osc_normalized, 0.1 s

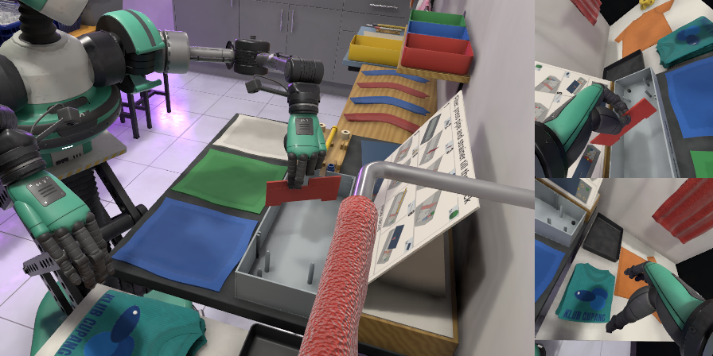R 469 -184 199, -1 -1 -100, 99 14 -1, 96, tips 15 -12 123, 21 106 124, 4 106 125, -13 107 122, -28 104 102. L 555 229 170, -1 0 -100, -70 72 0, 0, tips 16 -42 123, 20 -55 125, 7 -54 124, -10 -43 56, -22 -42 51. Base. Camera 969 -353 664, -53 63 -57, 75 66 4

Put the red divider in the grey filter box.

[0.000, 0.000, 0.000, 0.000, 0.000, 0.000, -1.00, 0.000, 0.000, 0.000, 0.000, 0.000, 0.000, 0.000, 0.000, 0.000, 0.000, 0.000, 0.000, 0.000, 0.000, 0.000, 0.035, -0.097, -0.012, 0.008, 0.000, -0.085, 0.99, 0.000, 0.000, 0.000, 0.000, 0.000, 0.000, 0.000, 0.000, 0.000, 0.000, 0.000, 0.000, 0.000, 0.000, 0.000, 0.000, 0.000, 0.000]
